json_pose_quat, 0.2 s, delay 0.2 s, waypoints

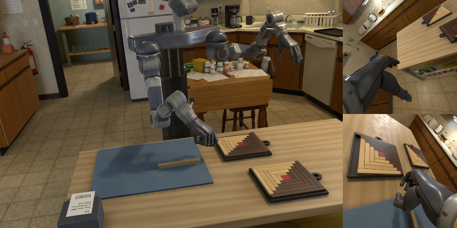R 583 -176 49, -3 3 -100, 80 60 0, 11, tips 18 29 107, 18 65 108, 7 43 74, -9 39 64, -22 41 58. L 393 432 284, 0 0 -100, -100 0 0, 96, tips 15 12 123, 21 -106 124, 4 -106 125, -13 -107 122, -28 -104 102. Base. Camera 1614 -761 696, -85 36 -38, 42 90 -8
{"right": {"position": [0.583, -0.176, 0.049], "rotation": [0.020, -0.447, -0.894, -0.009], "gripper": 0.011, "thumb": [0.018, 0.029, 0.107], "index": [0.018, 0.065, 0.108], "middle": [0.007, 0.043, 0.074], "ring": [-0.009, 0.039, 0.064], "little": [-0.022, 0.041, 0.058]}, "left": {"position": [0.393, 0.432, 0.284], "rotation": [0.002, 0.707, -0.707, 0.000], "gripper": 0.096, "thumb": [0.015, 0.012, 0.123], "index": [0.021, -0.106, 0.124], "middle": [0.004, -0.106, 0.125], "ring": [-0.013, -0.107, 0.122], "little": [-0.028, -0.104, 0.102]}, "base": [0.000, 0.000, 0.000]}

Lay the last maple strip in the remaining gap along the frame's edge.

{"right": {"position": [0.589, -0.237, 0.051], "rotation": [0.016, -0.625, -0.780, -0.010], "gripper": 0.010, "thumb": [0.019, 0.029, 0.107], "ring": [-0.009, 0.040, 0.066], "little": [-0.021, 0.039, 0.060]}, "left": {"rotation": [0.001, 0.707, -0.707, 0.000]}}
